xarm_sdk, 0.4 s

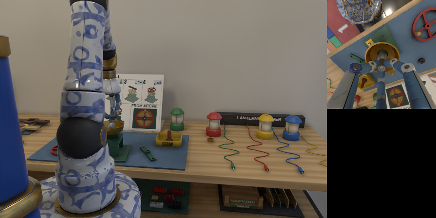R 423 226 172, 0 -3 -100, 61 79 -2, 11, tips 0 -13 146, 12 7 146, -12 6 147. Base. Camera -398 -445 503, 85 45 -28, 47 -88 0
arm.set_servo_cartesian([423.2, 225.7, 171.8, -178.7, 1.1, 142.2])
arm.set_gripper_position(66)
arm.move_thumb(0.0, -12.6, 146.4)
arm.move_index(12.2, 7.2, 145.7)
arm.move_middle(-12.2, 6.4, 146.5)
base.move(0.0, 0.0, 0.0)

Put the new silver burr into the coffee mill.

arm.set_servo_cartesian([423.0, 225.4, 136.9, -178.8, 1.2, 142.2])
arm.set_gripper_position(0)
arm.move_thumb(0.0, -1.6, 140.7)
arm.move_index(0.4, -0.6, 138.9)
arm.move_middle(0.1, -2.9, 139.2)
